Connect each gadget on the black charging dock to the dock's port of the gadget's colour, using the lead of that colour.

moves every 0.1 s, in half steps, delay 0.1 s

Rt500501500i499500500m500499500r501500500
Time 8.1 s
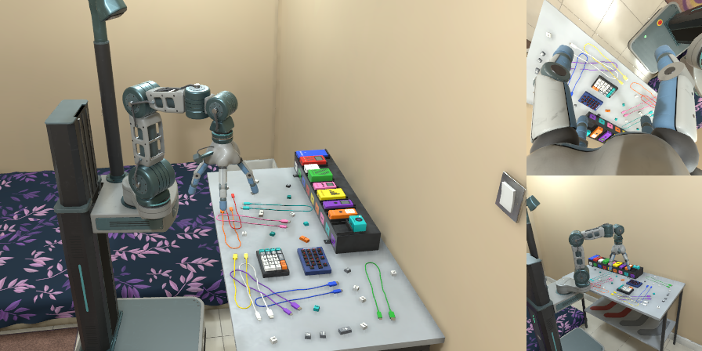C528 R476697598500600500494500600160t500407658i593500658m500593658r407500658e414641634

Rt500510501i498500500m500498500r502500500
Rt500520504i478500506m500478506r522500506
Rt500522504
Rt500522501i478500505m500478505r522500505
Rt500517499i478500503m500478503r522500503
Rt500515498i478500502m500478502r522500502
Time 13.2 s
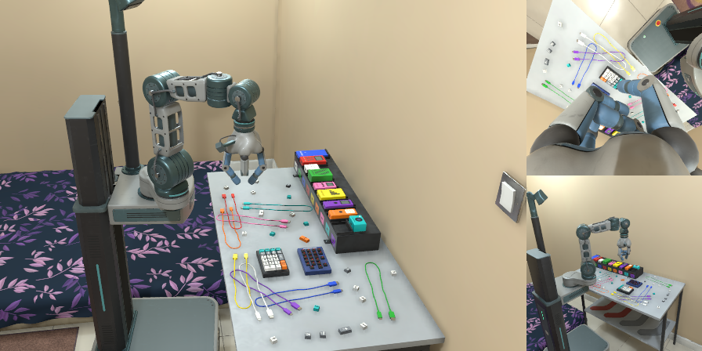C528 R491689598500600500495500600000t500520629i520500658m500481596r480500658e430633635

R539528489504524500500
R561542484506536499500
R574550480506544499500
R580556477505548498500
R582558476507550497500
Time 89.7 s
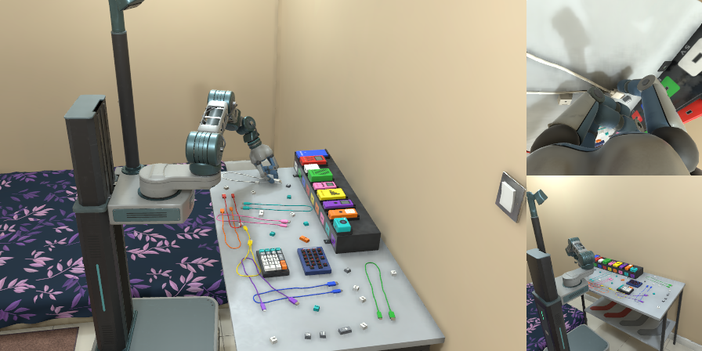C528 R517778770548585478577447464000t500521628i520500658m500481596r480500657e464680735

Ri491500500r508500500
Ri491500499r509500500
Ri491500499
Ri489500497r509500499
Ri486500495r512500496
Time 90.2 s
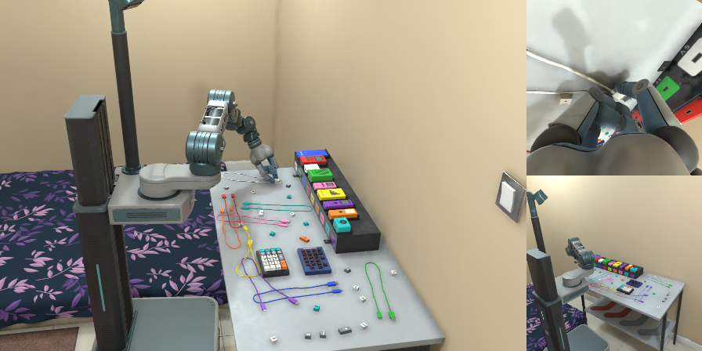C528 R517777770548585478577447464000t500521628i515500661m500481596r485500660e464679735

Ri482500491r516500493
Ri481500490r519500490
hold
hold
Ri509500500r491500500
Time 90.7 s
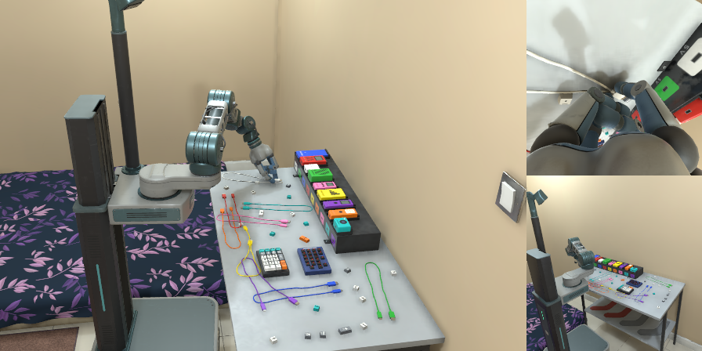C528 R517777770548585478577447464000t500521628i514500661m500481596r485500661e464679736

hold
hold
Ri508500499r493500499
Ri499500497
Ri496500497r500500497
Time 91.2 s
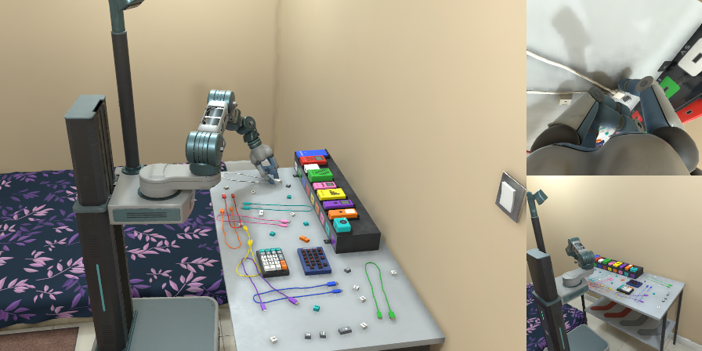C528 R517778770548585478577447464000t500521628i524500660m500481596r476500660e464680736

Ri494500498r506500497
hold
Rr505500499
Rr503500500
hold
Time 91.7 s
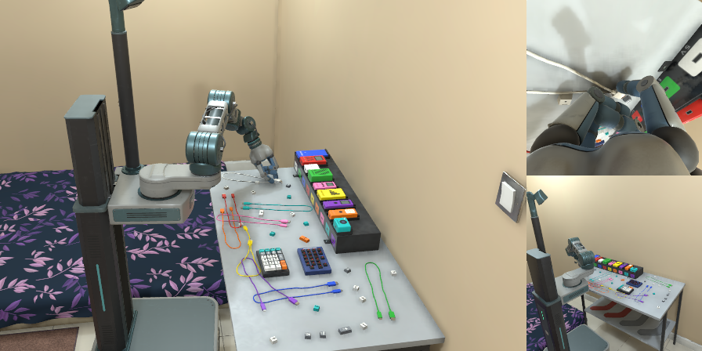C528 R517778770548585478577447464000t500521628i518500658m500481596r481500657e464680736

hold
R504500500500504500500
R507500501500506500500
hold
R500498500500502500500
hold
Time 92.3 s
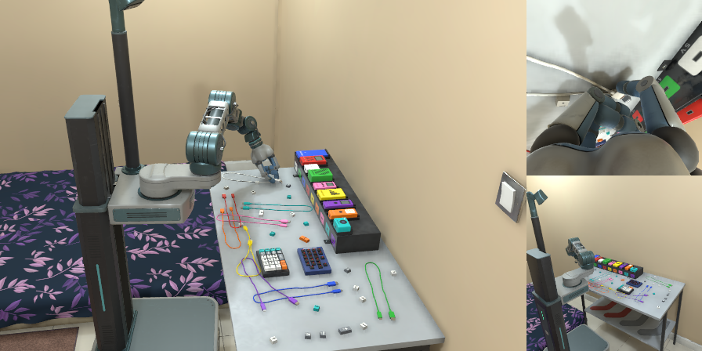C528 R518778770547585476576447462000t500521628i518500657m500481596r482500658e465680736

hold
Ri491500500r509500500
hold
hold
Ri490500498r510500498
R502502499i488500496r513500496
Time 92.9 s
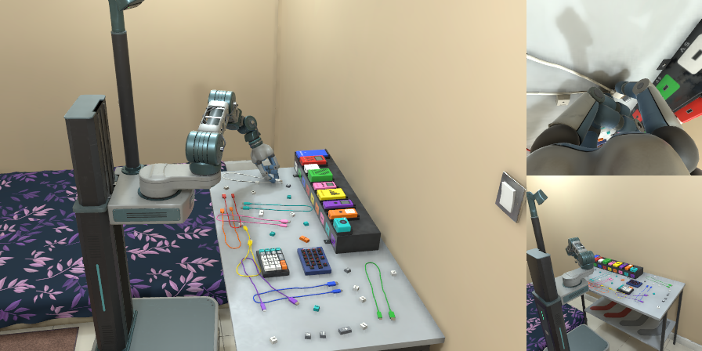C528 R518777770547585476576447461000t500521628i516500660m500481596r485500660e465680736

Ri486500494r515500494
Ri482500491r519500490
Ri481500490
Rr519500490
hold
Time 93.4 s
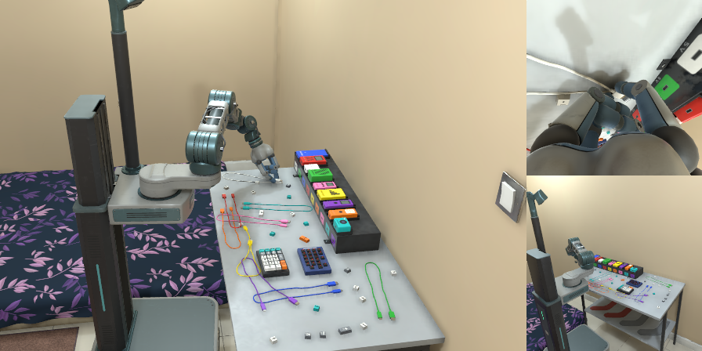C528 R518777770547585476576447461000t500521628i515500661m500481596r486500660e465680736

hold
R502496499
R502490499
R502488499
R499488498
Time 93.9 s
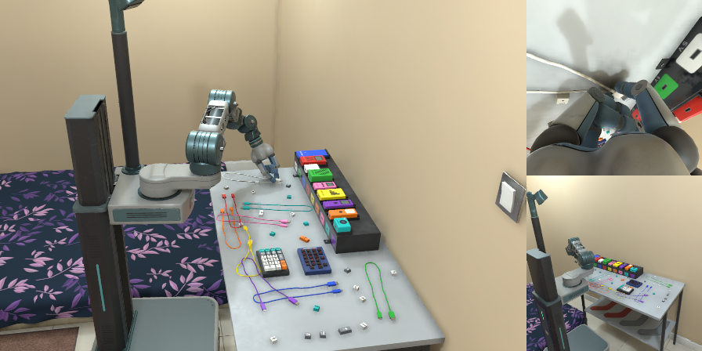C528 R518776770547585476576447461000t500521628i515500661m500481596r486500660e465679736

R500492500
R500496500
hold
hold
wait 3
R498480501e498496495
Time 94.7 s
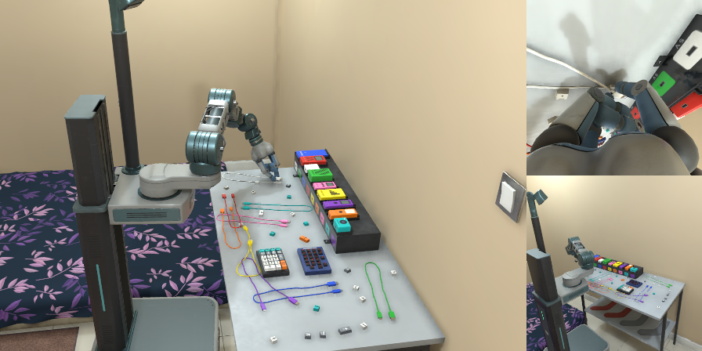C528 R518775770547585476576447461000t500521628i515500661m500481596r486500660e465678736

R497462503500498500500
R492456506500488500500
R488460508498478501500
R490464516498470501500
R498468525500464500500
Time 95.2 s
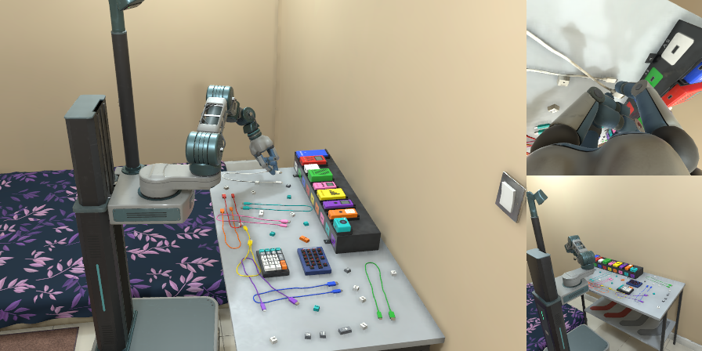C528 R516765772549585481580447470000t500521628i515500661m500481596r486500660e462671731

R515480539500462500500
R530490552500462500500
R540500559500462500500
R539506557500464500500
R531520545502466499500
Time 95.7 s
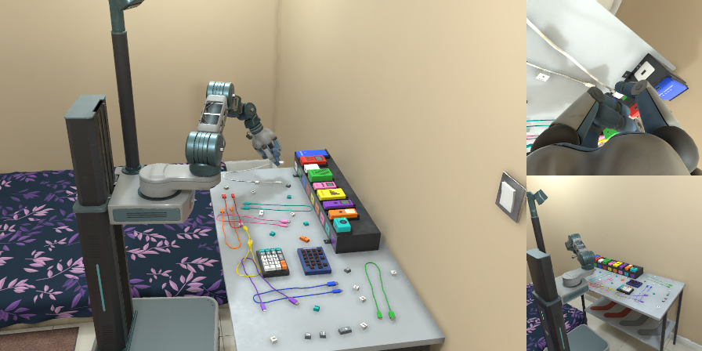C528 R523762784553585499585447499000t500521628i515500661m500481596r486500660e466671732

R518534536505468498500
R508540518506474499500
R499536507504482500500
R496524502
R498508501502498499500
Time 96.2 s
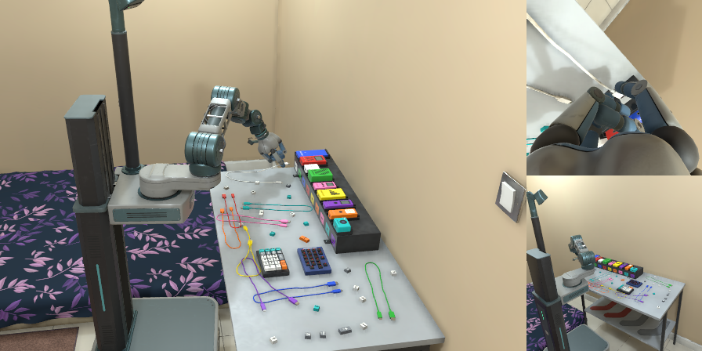C528 R526771791552584513583446517000t500521628i515500661m500481596r486500660e469675731

R499500498
hold
hold
hold
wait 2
R510502502502498499500
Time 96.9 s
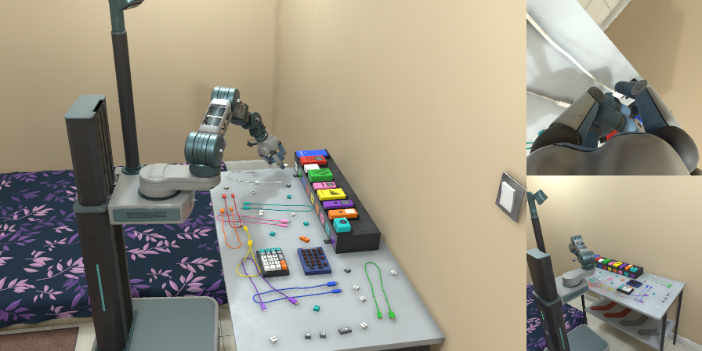C528 R526771791552584514583446517000t500521628i515500661m500481596r486500660e469675730

R521506504502496499500
R527508501
R525506502499498498500
R521504504501498497500
R517502503
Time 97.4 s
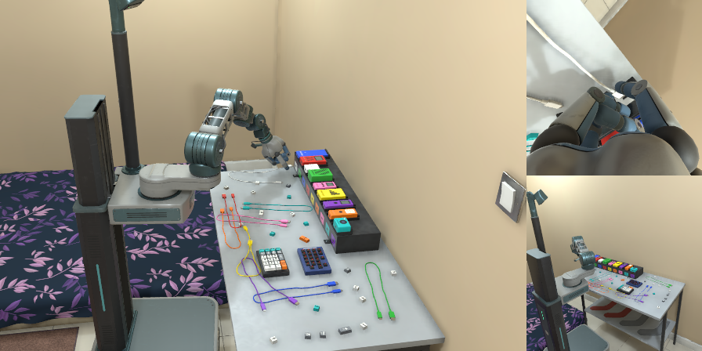C528 R531772792553584515582445519000t500521628i515500661m500481596r486500660e471677731

R512500501500498500500
R508500503
R510500502
R509500500
R509498500
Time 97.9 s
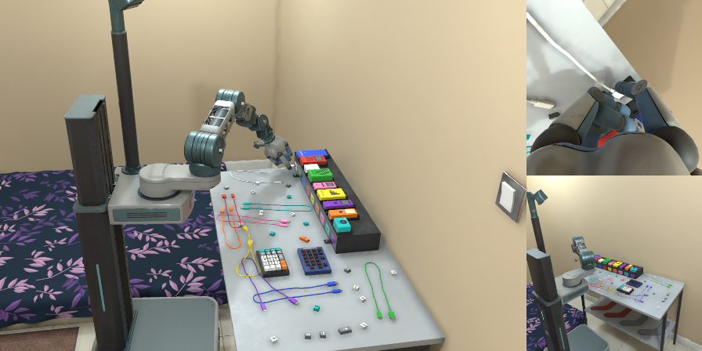C528 R533773793552584516581445520000t500521628i515500660m500481596r486500660e473678731

hold
hold
R507504501502502490500
R506506499504502485500e487518499
R506504499503500488500
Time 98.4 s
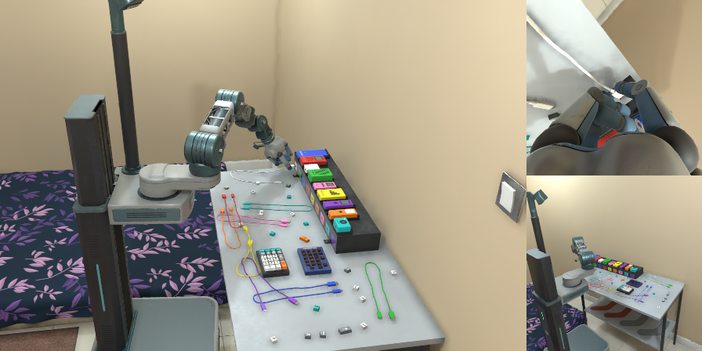C528 R533773793556581516579441519000t500521628i515500660m500481596r485500661e472679731

R508498499501500497500
R512494501499500513500
R514490502496502526500
R513488501497502519500
R512496501500500504500
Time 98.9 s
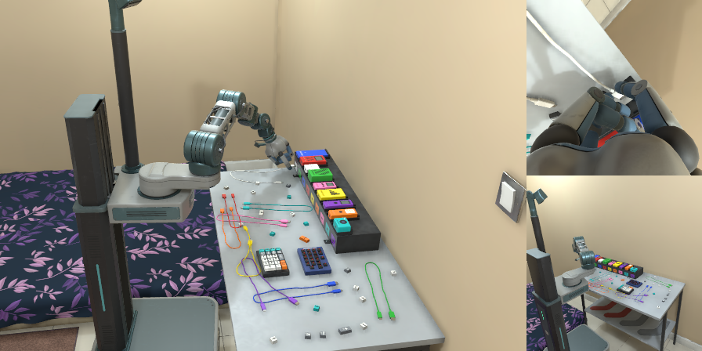C528 R534772793547587515585450520000t500521628i515500660m500481596r485500661e475678730

R509506500502500486500
R508510499506502473500
R509506500505502478500
hold
R517494499499502512500
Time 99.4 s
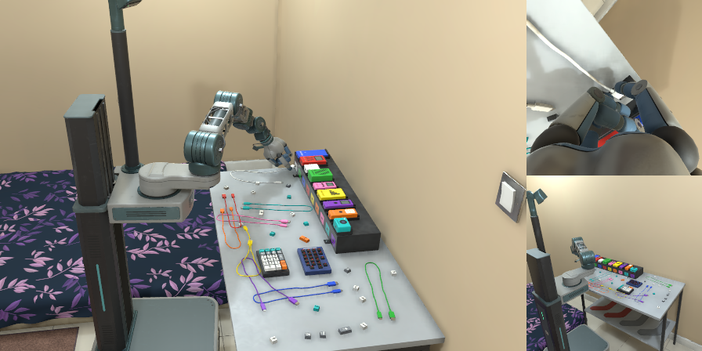C528 R533773793557580517578440519000t500521628i514500660m500481596r485500661e471680732

R521488502496500526500
R521488502498500521500
R509496500501500506500
R503504501501500488500
R504508498504502479500
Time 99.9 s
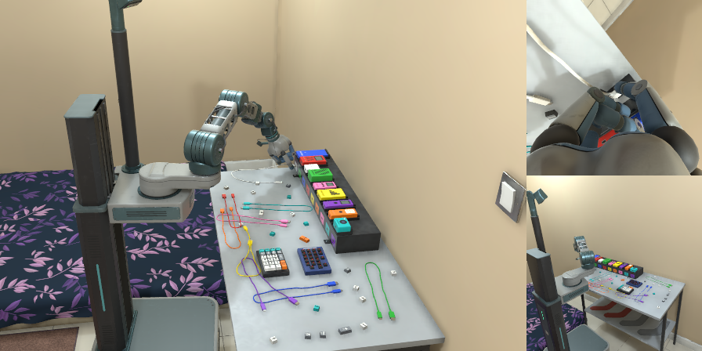C528 R536772793550585515583448520000t500521628i515500660m500481596r485500661e475678731

R504506498503502481500
R506500499502500490500
hold
hold
hold
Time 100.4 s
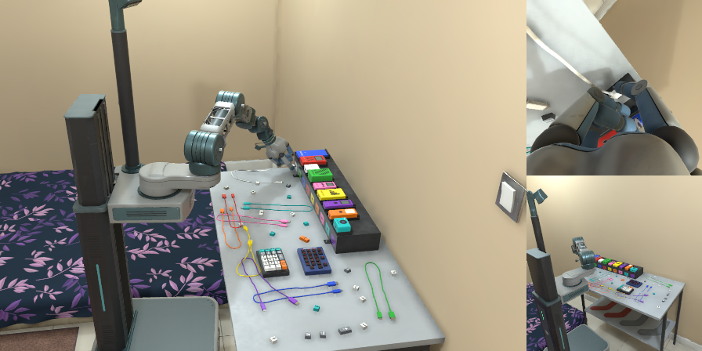C528 R536773793556581517579441519000t500521628i515500660m500481596r485500661e473679732

R502500499
hold
hold
hold
Ri503500500r497500500
Ri505500500r495500500
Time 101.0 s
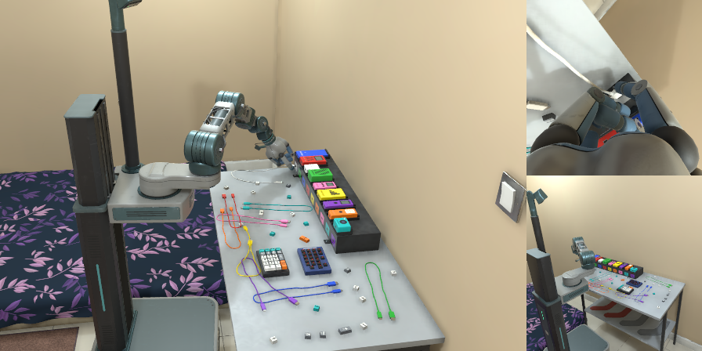C528 R536773793556581517579441519000t500521628i515500660m500481596r485500661e473679731

Ri506500500r494500500
Ri505500500r495500500
Ri501500499r499500499
Ri500500498r501500498
Ri499500498r501500498
Rr500500498
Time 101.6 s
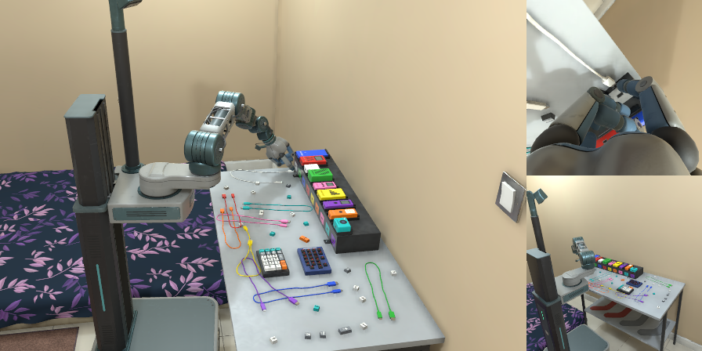C528 R536773793557581517579441519000t500521628i520500658m500481596r481500659e473679731

Ri500500499
hold
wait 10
R492478497
R485460491500502500500
R480460480499510503500
